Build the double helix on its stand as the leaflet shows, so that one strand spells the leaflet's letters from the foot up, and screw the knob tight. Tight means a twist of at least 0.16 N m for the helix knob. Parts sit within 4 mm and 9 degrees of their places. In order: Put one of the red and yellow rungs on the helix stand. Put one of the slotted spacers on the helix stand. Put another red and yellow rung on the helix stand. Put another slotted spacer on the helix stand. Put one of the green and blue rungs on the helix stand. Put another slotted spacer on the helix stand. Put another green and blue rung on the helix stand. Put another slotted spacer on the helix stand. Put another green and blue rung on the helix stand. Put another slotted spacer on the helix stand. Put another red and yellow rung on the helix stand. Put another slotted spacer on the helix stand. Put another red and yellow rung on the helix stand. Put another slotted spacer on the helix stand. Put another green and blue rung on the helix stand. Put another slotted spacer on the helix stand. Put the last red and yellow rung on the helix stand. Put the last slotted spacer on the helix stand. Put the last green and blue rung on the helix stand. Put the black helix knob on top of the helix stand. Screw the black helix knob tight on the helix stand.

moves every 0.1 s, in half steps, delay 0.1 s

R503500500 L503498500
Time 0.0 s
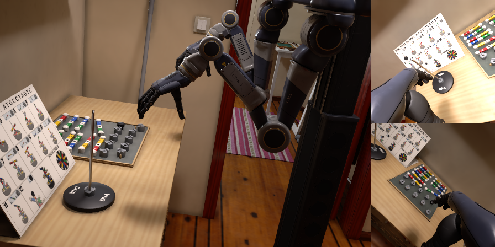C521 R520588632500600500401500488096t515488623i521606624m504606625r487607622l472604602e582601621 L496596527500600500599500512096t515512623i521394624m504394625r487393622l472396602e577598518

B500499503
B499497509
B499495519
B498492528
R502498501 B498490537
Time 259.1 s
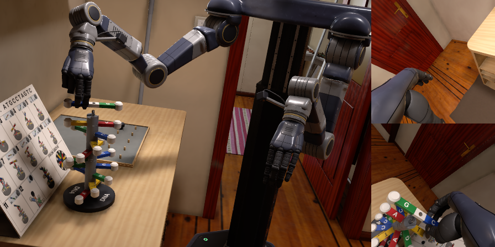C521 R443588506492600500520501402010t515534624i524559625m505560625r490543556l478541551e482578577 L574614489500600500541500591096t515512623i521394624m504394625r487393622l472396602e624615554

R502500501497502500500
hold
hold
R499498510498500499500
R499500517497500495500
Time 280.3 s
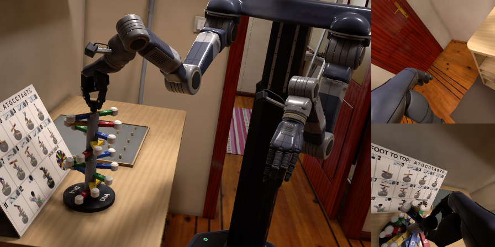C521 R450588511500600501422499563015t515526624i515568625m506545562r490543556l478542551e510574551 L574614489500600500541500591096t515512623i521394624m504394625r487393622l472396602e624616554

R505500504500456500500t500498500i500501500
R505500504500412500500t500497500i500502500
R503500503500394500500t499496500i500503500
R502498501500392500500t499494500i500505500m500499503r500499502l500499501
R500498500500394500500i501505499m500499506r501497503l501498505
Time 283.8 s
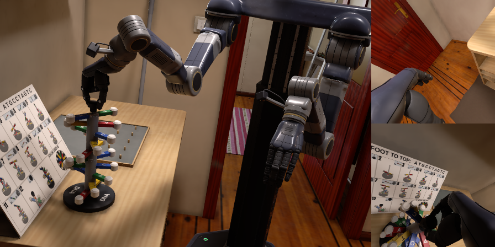C521 R450588511499600500422499563015t514526624i515568626m507545563r490541556l478542551e510575551 L574614489500600500541500591096t515512623i521394624m504394625r487393622l472396602e624615554

R503500500501416498500t501496500i500502500
R503500503501398498500t500495500i500502499
R502498504500394500500t501494500i501505499m500500504r499500503l501499502
R500498503500394500500i501506499m500500506r499499504l501498503
R500498503500394500500i501504500m500499507l501499505
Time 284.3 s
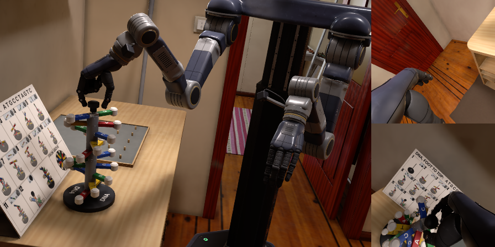C521 R450588511500600500401500485024t514520624i515573625m507544566r490540559l479540553e511589560 L574614489500600500541500591096t515512623i521394624m504394625r487393622l472396602e624615554

R499498502498392499500i500501500m500500506r500499503
R499498502498394499500m500500504l500500502
R499498502500394500500r500500502l500500502
R502498501500392500500m500500501r500500502
R502498501500392497500l500500502
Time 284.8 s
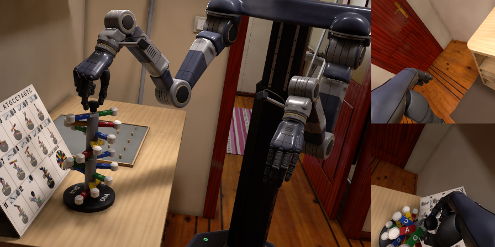C521 R450588511499600501462500408026t515518624i515576625m507543573r490539563l479539558e503591567 L574614489500600500541500591096t515512623i521394624m504394625r487393622l472396602e624615554

R502498501500394497500t500503500i500498500m500500501r500501502
R502498501500394497500t500504500i500496500
R502498501498398499500t500507500i500493500
R502496504498432499500t500504500
R503496503500474500500t500504500m500500499
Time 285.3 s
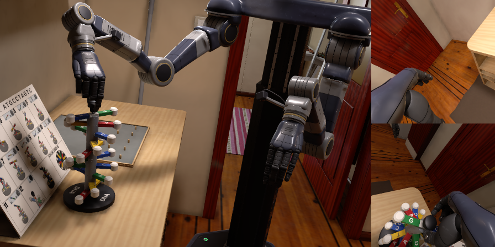C521 R450588510500600500555500417020t515522624i515571625m507543574r490540566l479539559e488575568 L574614489500600500541500591096t515512623i521394624m504394625r487393622l472396602e624615554

R504498501500494500500t501510498i502491498m500500497r500500497l501501498
Rt501518495i502485495
Rt501519495i502485495m500500497r500500497l501500497
Rt502521494i502483495m500500497r500500497l500500498
R504496501500506500500m500500497r500500497l500500498
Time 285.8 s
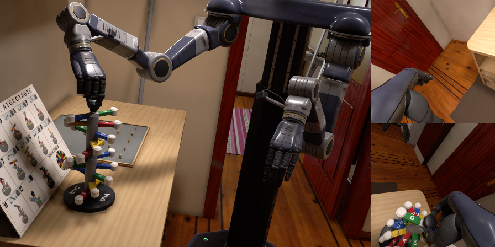C521 R450588511500600500560500420015t515525624i516567624m507543571r490540563l479540557e486572568 L574614489500600500541500591096t515512623i521394624m504394625r487393622l472396602e624616554

R504496501500540500500m500500497r500500497l500500498
R504498501500580500500m500500497r500500497l500501498
R504498501500602500500
R504498501500608500500m500500497r500501497l500501498
R504498501502608501500
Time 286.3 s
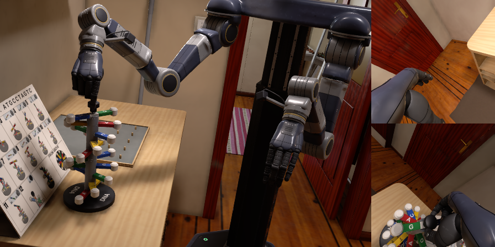C521 R450588511501600500502500400014t513526624i516567624m507543566r490540559l479540554e493583569 L574614489500600500541500591096t515512623i521394624m504394625r487393622l472396602e624615554

R504498501502608501500
R504498501499608502500t505520495m500501498r499501499l500501498
R504498501500608503500
R504498501502608501500
R506498499500608500500t506519495m500501499r500502499
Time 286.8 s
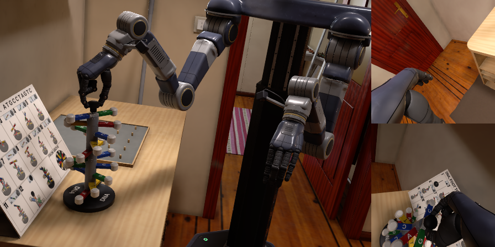C521 R450588511500600500421500438014t513526624i516567625m507544563r490542557l478542551e506593567 L574614489500600500541500591096t515512623i521394624m504394625r487393622l472396602e624615554

R504498498502610501500
R504498498503610500500
R504498498502608501500
R504498498502604501500t504515496i501485496
R506498499502568501500t502506499i501494499
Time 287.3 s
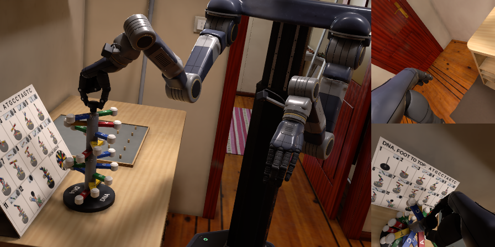C521 R450588511500600499411500546015t514527624i516568625m507545563r490543556l478542551e510582555 L574614489500600500541500591096t515512623i521394624m504394625r487393622l472396602e624615554

R504498501502522501500t500499500i501500500
R502498501500466500500t500497500i501501500
R502500501501418498500t500496500i500502500
R502500501500398500500t500495500i500503500
R500498503500394500500t500494500i500505500m500499505r500499502l500499501
